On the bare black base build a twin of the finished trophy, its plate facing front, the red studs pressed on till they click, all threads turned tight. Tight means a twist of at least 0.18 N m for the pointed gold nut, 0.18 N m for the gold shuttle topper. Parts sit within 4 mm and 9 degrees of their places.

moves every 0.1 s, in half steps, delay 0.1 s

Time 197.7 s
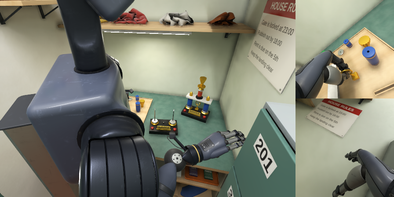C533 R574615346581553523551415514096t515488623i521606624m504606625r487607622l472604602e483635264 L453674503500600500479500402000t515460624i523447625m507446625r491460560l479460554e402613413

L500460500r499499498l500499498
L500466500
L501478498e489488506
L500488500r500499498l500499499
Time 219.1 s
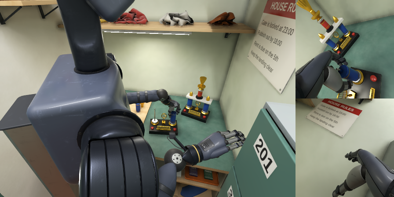C533 R573615346581553523551415514096t515488623i521606624m504606625r487607622l472604602e483635265 L542669457501600501421501438046t515484624i524423625m506423625r490459561l479461556e442622435

Lr500500502l500500502
Lr500500502l500500502
L500498500
Lr500501501
L500498500r500501501
L500494500
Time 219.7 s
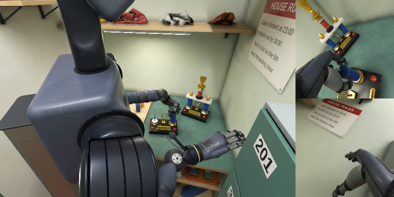C533 R574615346581553523551415514096t515488623i521606624m504606625r487607622l472604602e483635265 L542669457501600501421501438047t515484624i524423625m506423625r490459565l478461559e442622435

L497474501
L491452505498496499500
L472436518498486499500
L450434533500478500500
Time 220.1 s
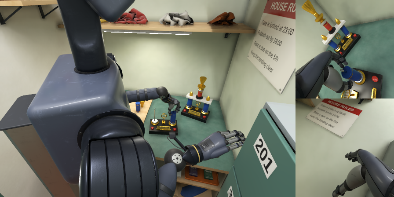C533 R574615346581553523552416514096t515488623i521606624m504606625r487607622l472604602e483635265 L540661458501600500423501436047t515484624i524423625m506423625r490460566l478461559e440620438

L434456545499470502500
L424482554499464502500
L420496556500462500500e449488491
L418500556500464500500
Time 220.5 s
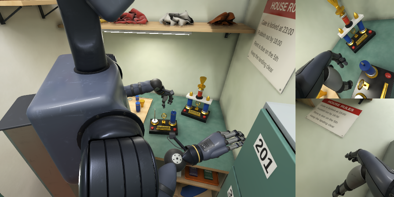C533 R573615346581553523551415514096t515488623i521606624m504606625r487607622l472604602e483635265 L526653468501600500440501420047t515484624i524423625m506423625r490460566l478461559e429617437

L418500556501464503500
L419502554501462503500
L421502555500462500500
L420502556499462502500
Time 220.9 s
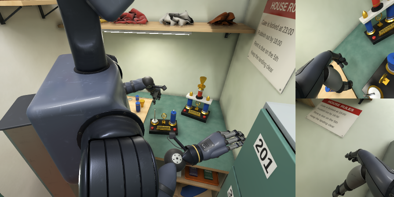C533 R573615346581553523551415514096t515488623i521606624m504606625r487607622l472604602e483635264 L508653480501600500464501407047t515484624i524423625m506423625r490460566l478461559e421616433

L418500556499464502500
L420500556502464501500
L418504556501462503500e483496490
L422512553499464502500e488496492
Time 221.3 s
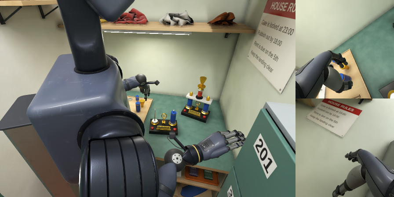C533 R573615346581553523551415514096t515488623i521606624m504606625r487607622l472604602e483635264 L490654493501600500492500400047t515484624i524423625m506423625r490460566l478461559e416616429

L434538545500470500500e495506487
L449562536502476501500e501512483
L470562519502484501500
L490546509
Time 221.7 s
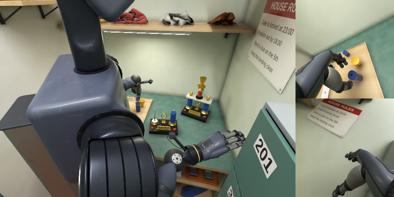C533 R573615346581553523551416514096t515488623i521606624m504606625r487607622l472604602e483635264 L477663502500600500513500401047t515484624i524423625m506423625r490460566l478461559e416618426

L497528501
L500514500
hold
hold
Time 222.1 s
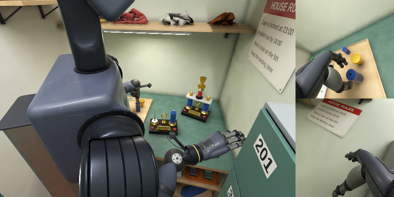C533 R574615346581553523552415514096t515488623i521606624m504606625r487607622l472604602e483635265 L476669502500600500514500401047t515484624i524423625m506423625r490460566l478461559e417619425

hold
L500520500
L501538498
L501542498
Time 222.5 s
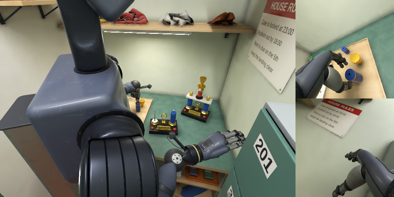C533 R573615346581553523551415514096t515488623i521606624m504606625r487607622l472604602e483635265 L476673502500600500514500401047t515484624i524423625m506423625r490460566l478461559e418620424

L500538500
L500530500
L500520500
L498510499
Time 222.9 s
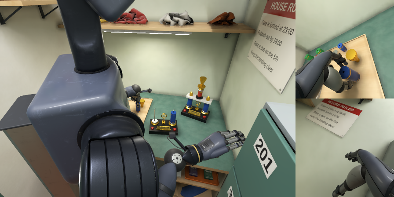C533 R573615346581553523552416514096t515488623i521606624m504606625r487607622l472604602e483635265 L476679502500600500514500401047t515484624i524423625m506423625r490460566l478461559e420621423

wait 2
L500500500
Lt500496500i500504500m500504500
Lt500495500i500505500m500505500
Lt500495500i500505500m500505500
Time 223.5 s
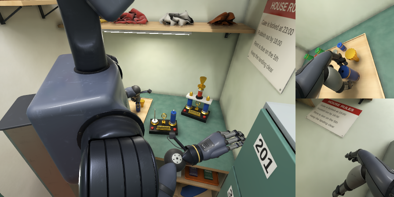C533 R573615346581553523551415514096t515488623i521606624m504606625r487607622l472604602e483635265 L476680502500600500514500401043t515483624i524425625m506425625r490460566l478461559e420621423

Lt500496500i500505500m500505500
Lt500496500i500505500m500505500
Lt500496500i500505500m500505500
Lt500501500i500505500m501500500
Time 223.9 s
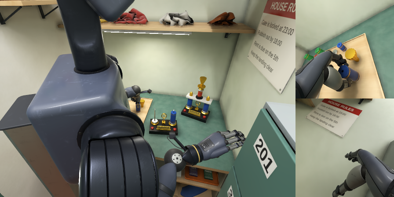C533 R573615346581553523551415514096t515488623i521606624m504606625r487607622l472604602e483635265 L476680502500600500514500401032t515478624i524431625m506431625r490460566l478461559e420621423

Lt500495499i499502499m500502499
Lt501486497i499505499m500506498r500500498l501500498
Lt502483496i499505498m500507497r500500497
L500498500i499506499m500507498r500500497l501500497
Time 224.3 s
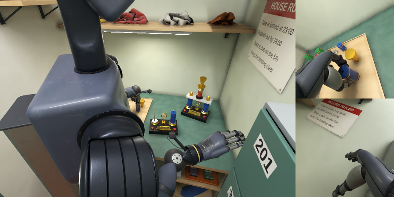C533 R574615346581553523551415514096t515488623i521606624m504606625r487607622l472604602e483635265 L476680502500600500514500401030t515477624i524432625m506431625r490460565l479461558e420621423

L500492500i499508498m500508498r500500497
L500482500r500500497l500500498
L500470500r500500497l500500498
L500460500e490488513
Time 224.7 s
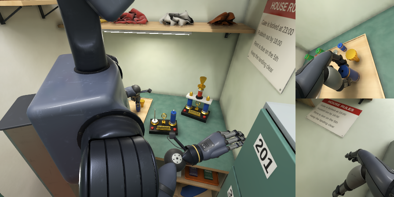C533 R574615346581553523551415514096t515488623i521606624m504606625r487607622l472604602e483635265 L476677502500600500514500401029t515476624i524432625m507431625r490460561l479461555e419621423

L500460500t501485497r500499497l500499498
L500466500
L500478500m499508497l500499498
L500488500r499499498l500499498
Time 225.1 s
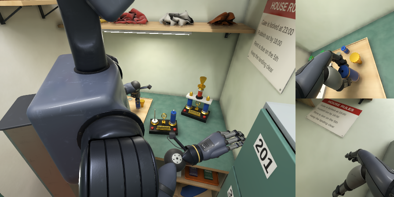C533 R573615346581553523551415514096t515488623i521606624m504606625r487607622l472604602e483635265 L476669502500600501514501401029t515477624i524433625m507432625r490459558l479460553e417619425

L500494500
hold
Lr500498499l500499499
hold
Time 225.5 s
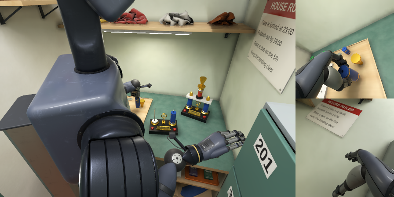C533 R573615346581553523551415514096t515488623i521606624m504606625r487607622l472604602e483635265 L476668502500600500514500401029t515477624i524433625m506432625r490457556l478458551e417619425

L501496498
L504476495500502500500
L507454490500506500500
L517448477499518502500
L528454462499530502500
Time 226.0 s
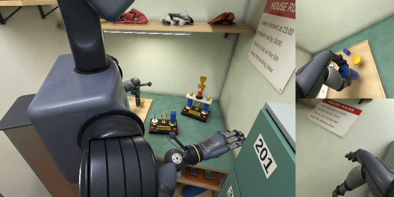C533 R574615346581553523551415514096t515488623i521606624m504606625r487607622l472604602e483635265 L477662501500600501510501401029t515477624i524433625m506432625r490457555l478458551e415617426

L535464456500536500500e473478506
L536470455500536500500t501484496m500508497e473476506
L536472455498536499500t501485496
L536472455498538499500
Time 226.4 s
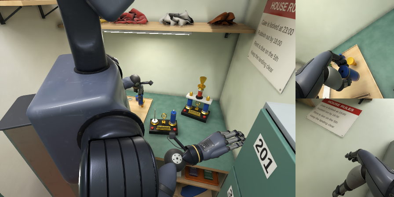C533 R573615346581553523551415514096t515488623i521606624m504606625r487607622l472604602e483635264 L485654491500600501484501401029t515477624i524433625m506432625r490457555l478458551e410612427

L536470455500538500500t501484496
L536470453500536500500t501483496i498508498m500509497
L536472453499536497500
L536472455499536497500
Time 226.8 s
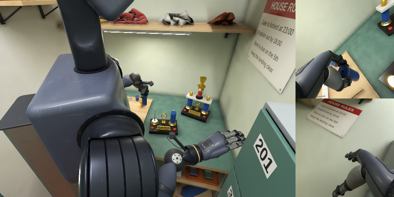C533 R573615346581553523551415514096t515488623i521606624m504606625r487607622l472604602e483635264 L493648481500600501457500409029t515477624i524433625m506432625r490457555l478458551e407608430

L536470455500536500500t501482496i499509498
L537470455500538500500e496472529
L535472456500536500500e497472531
L531476459500532500500t501484496i499507498m500508497
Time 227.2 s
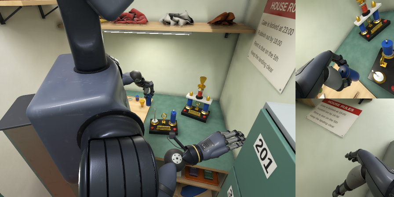C533 R573615346581553523551415514096t515488623i521606624m504606625r487607622l472604602e483635264 L501642471500600501434501425029t514477624i524433625m506432625r490457555l478458551e406603435

L525480468498526499500t501485496
L517486477498518499500
L510492487500510500500
L505496494500506500500
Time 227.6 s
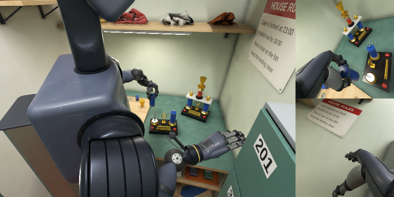C533 R574615346581553523551415514096t515488623i521606624m504606625r487607622l472604602e483635265 L505638465500600501422501437029t514477624i524433625m507432625r490457555l478458551e407601439

hold
hold
hold
L511504485
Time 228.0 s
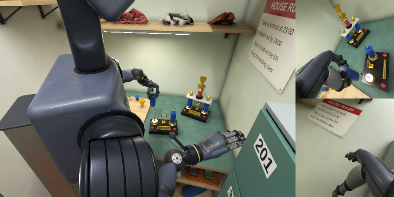C533 R574615346581553523551415514096t515488623i521606624m504606625r487607622l472604602e483635265 L506638465500600501421501439029t514477624i524433625m507432625r490457555l478458551e407600439

L521508472
L521512477499500497500
L513516486
L505516494t502484497m499507498
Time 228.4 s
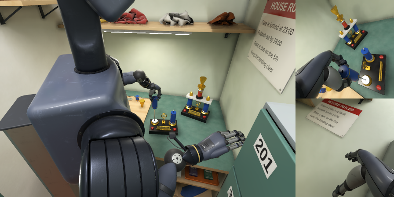C533 R574615346581554523552416514096t515488623i521606624m504606625r487607622l472604602e483635265 L510640460501600500421501438029t514477624i524433625m507432625r490457555l478458551e410603439

L499512497
L498506499
hold
hold
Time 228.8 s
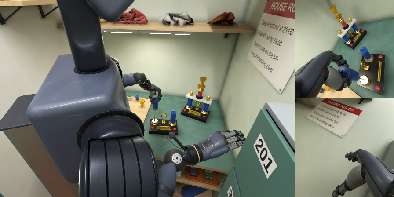C533 R573615346581553523551415514096t515488623i521606624m504606625r487607622l472604602e483635265 L510642460502600500421501438029t514477624i524433625m506432625r490457555l478458551e410604438

L500524500
L500552500
L500572500
L500580500e503520479
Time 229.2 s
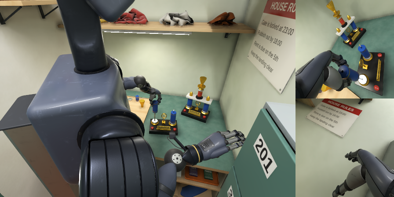C533 R573615346581553523552415514096t515488623i521606624m504606625r487607622l472604602e483635265 L510652460501600500421501438029t514477624i524433625m506432625r490457555l478458551e410606435

L500576500t502484496m500508497
L501562498t502482495i499509498m500509497
L501544498t503479494i498510497m500510496
L500526500t502485496i499507498m500508497
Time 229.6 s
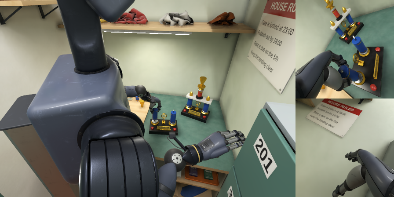C533 R573615346581553523552416514096t515488623i521606624m504606625r487607622l472604602e483635265 L510666460501600500421501438029t515476624i524433625m506432625r490457555l478458551e410610431

L500518500
L500516500
L500510500m500507498
hold
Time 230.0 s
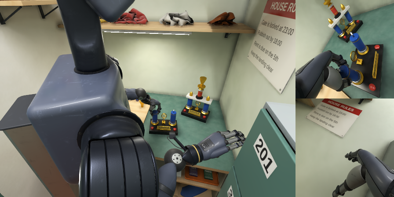C533 R573615346581553523551415514096t515488623i521606624m504606625r487607622l472604602e483635265 L510669460502600500421501439029t515477624i524433625m506432625r490457555l478458551e411612430

Lt502482496i498508498m500508497
Lt501485497i499507499m500507498
Lt501489498i499505499m500506498
Lt500496499i500502499m500502499
L500500500t500501500i500499500m500499500
Lt500502500i500498500m500498500
Lt500503500i500497500m500497500
Lt500504500i500496500m500496500
Lt500511500i500487500m500488500r500502504l501502503
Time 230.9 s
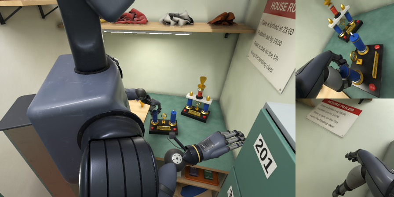C533 R574615346581553523552416514096t515488623i521606624m504606625r487607622l472604602e483635265 L510669460501600500421501438035t515480624i524430625m506429625r490457555l478458551e411612430

Lt500515500i500483500m500483500l500501503
Lt500511500i500486500m500487500r500502507l501502505
Lr500500504l500501503
Lr500500502
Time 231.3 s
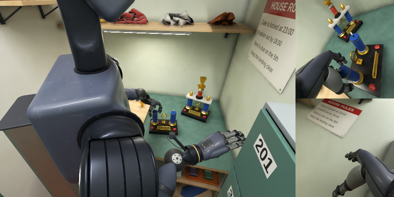C533 R573615346581553523551415514096t515488623i521606624m504606625r487607622l472604602e483635265 L510669460502600500421501438066t514494624i524413625m506412625r490459562l478460555e411612430

Lr500500502l500500502
hold
Lr500500502
Lr500500502l501500502
hold
L500498500
hold
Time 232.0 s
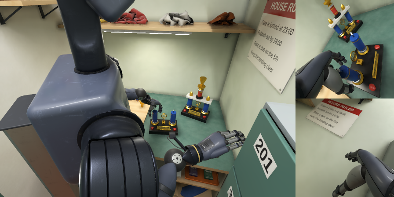C533 R574615346581553523551415514096t515488623i521606624m504606625r487607622l472604602e483635265 L510669460502600500421501438068t514495624i524412625m506412625r490459566l479460559e411612430

L498494499
L495474502500496500500
L488456508500490500500
L470462519501480498500
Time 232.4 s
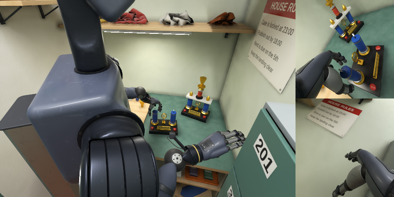C533 R574615346581553523552415514096t515488623i521606624m504606625r487607622l472604602e483635265 L509663461502600500423501436068t514495624i524412625m506412625r490459566l479460559e409610431

L453478527501470498500
L446490533502464496500
L446494533500462496500
L446498533500462496500
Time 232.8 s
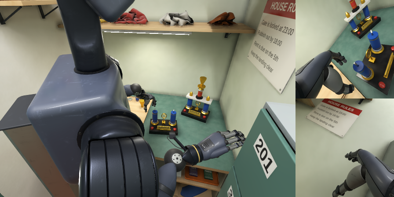C533 R573615346581553523551415514096t515488623i521606624m504606625r487607622l472604602e483635265 L498660467505600501442503419068t514495624i524412625m506412625r490459566l479460559e404612422

L446498533502462496500
L445498535501462498500e490508463
L446498533501462498500e492506468
L446498533502464496500e497510468
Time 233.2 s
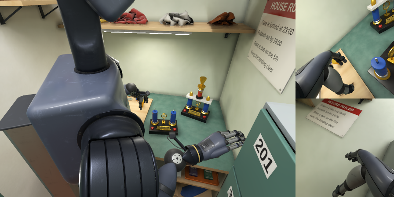C533 R574615346581553523551415514096t515488623i521606624m504606625r487607622l472604602e483635265 L486660475507600503468505406068t514495624i524412625m506412625r490459566l479460559e402613413

L446498533500464496500
L446496533500462496500
L446496533502462496500
L446498533501462498500
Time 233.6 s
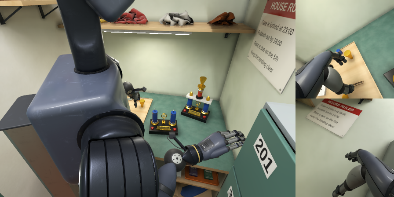C533 R573615346581553523552415514096t515488623i521606624m504606625r487607622l472604602e483635265 L474659482509599505495506400068t514495624i524412625m506412625r490459566l479460559e403617406

L446498533501462498500
L446496533502462496500
L446496533502464496500e511508494
L446498533500464496500e511508500
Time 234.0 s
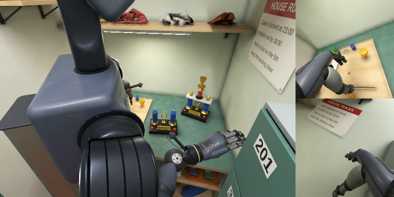C533 R574615346581553523551415514096t515488623i521606624m504606625r487607622l472604602e483635265 L462658489510599509523506403068t514495624i524412625m506412625r490459566l479460559e406619404

L446496533500462496500e516510503
L446498533502462496500
L448496534501462498500
L446496533499462497500
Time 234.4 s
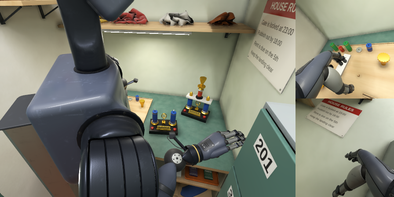C533 R573615346581553523551415514096t515488623i521606624m504606625r487607622l472604602e483635264 L450658496511599512550505414068t514495624i524412625m506412625r490459566l479460559e409622404

L446496533502464496500
L446498533502464496500
L448496534502462496500e516504527
L446496533499462497500
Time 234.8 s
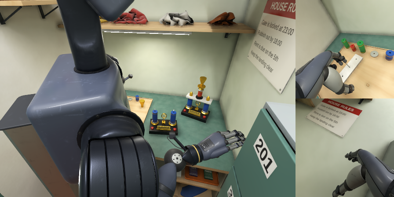C533 R573615346581553523552416514096t515488623i521606624m504606625r487607622l472604602e483635264 L439657504510598515572503431068t514495624i524412625m506412625r490459566l479460559e414624408

L446498533499462497500
L448496534502464496500
L451496531502466496500
L462496522501474498500
